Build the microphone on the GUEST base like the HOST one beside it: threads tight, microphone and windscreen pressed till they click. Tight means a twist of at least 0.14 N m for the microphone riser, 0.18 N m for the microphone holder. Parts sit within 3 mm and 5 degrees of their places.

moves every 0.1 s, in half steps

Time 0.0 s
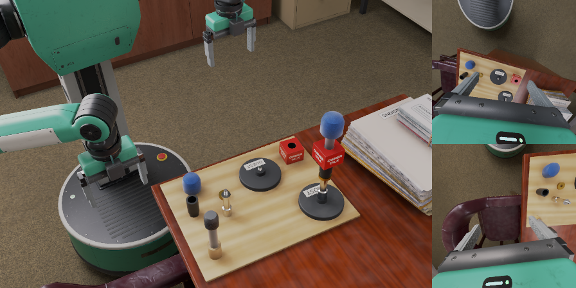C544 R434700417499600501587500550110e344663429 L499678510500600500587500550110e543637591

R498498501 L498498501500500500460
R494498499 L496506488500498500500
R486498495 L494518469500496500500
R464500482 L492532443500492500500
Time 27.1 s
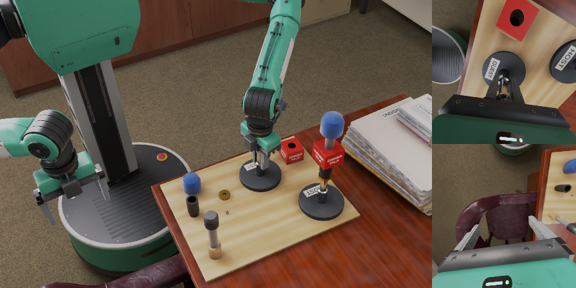C544 R415700406500600500587500550110e326663429 L516744476500600500551500414024e539659560

L496498498500610500500e498500494
L497498500500610500500
L497498500500610500500e498500494
L496498501500612500500
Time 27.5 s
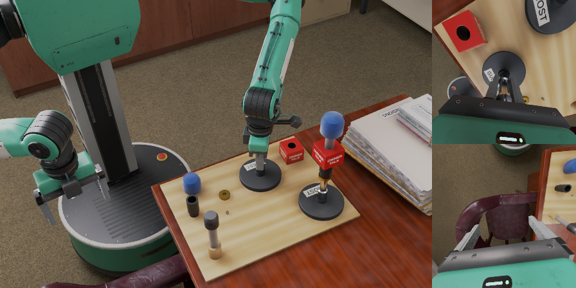C544 R415700406500600500587500550110e326663429 L516744475501600500471500404024e539658560

L496498501500610500500e497496490
L496498501501610502500
L496498501500610500500
L496498501500602500500e498498494
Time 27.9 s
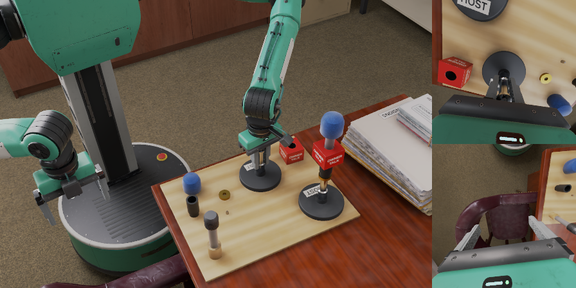C544 R415700406500600500587500550110e326663429 L515744475500600500410500457024e540658560

L497498502500566500500
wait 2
L497498502500500500500
hold
L497498502500500500512
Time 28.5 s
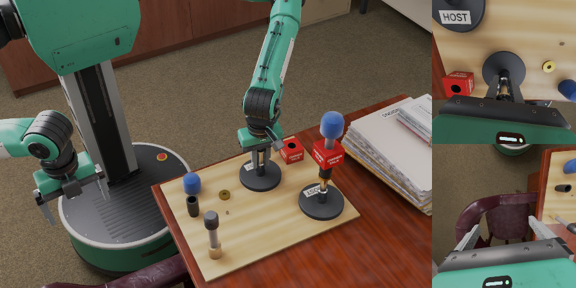C544 R415700406500600500587500550110e326663429 L515744475500600499403500475024e539657560

L498498501
hold
hold
L498498501500492500500
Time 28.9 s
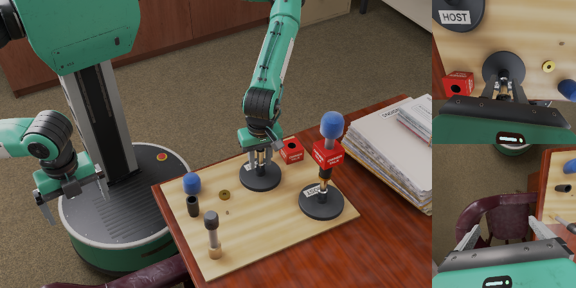C544 R415700406500600500587500550110e326663429 L515744475500600500403500475036e539657560

L498498501500452500500
L498498501500412500500
L500498503500394500500e498502494
L500498503500390500500
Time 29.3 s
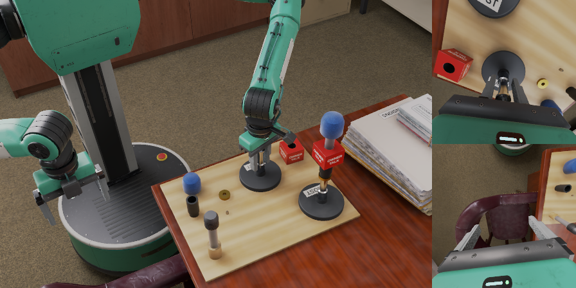C544 R415700406500600500587500550110e326663429 L515744475500600500430500428036e539658560

L498498501500390500500
L498500501500392500500e498502494
L500496500500390500500
L498496501500390500500
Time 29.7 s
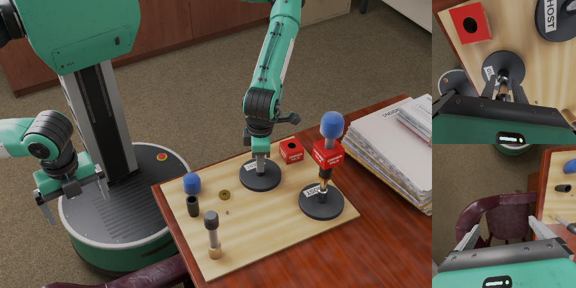C544 R415700406500600500587500550110e326663429 L515744475500600500507500400036e539658560

L500498503500390500500e498504494
L500498503500392500500
L498498501500390500500
L498498501500388500500e498504494
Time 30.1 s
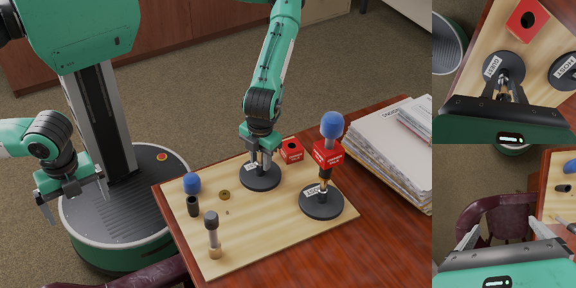C544 R415700406500600500587500550110e326663429 L515744475500600500579500439036e540659561

L498498501500392500500
L498498501500392500500
L500500503500390500500e498504494
L500498503500390500500
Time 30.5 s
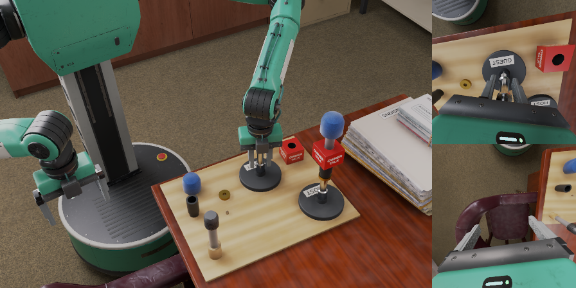C544 R415700406500600500587500550110e326663429 L515744475500600500598500518036e540660561

L498496501500392500500
L498498501500390500500e498502494
L498500501500390500500
L498498501499392498500
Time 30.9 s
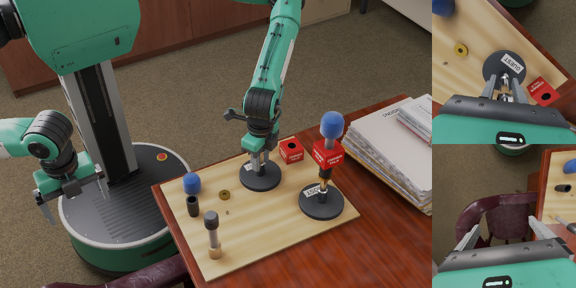C544 R415700406500600500587500550110e326663429 L515744475500600500554500584036e539660561

L498498501499390498500e499508498
L498498501500390500500
L498498501500390500500e498502494
L500498503500400500500
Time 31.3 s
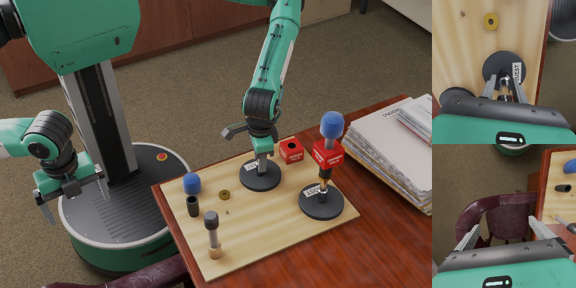C544 R415700406500600500587500550110e326663429 L515744475500600500483500599036e539661561

L498498501499438498500
hold
hold
L498498501498500501500
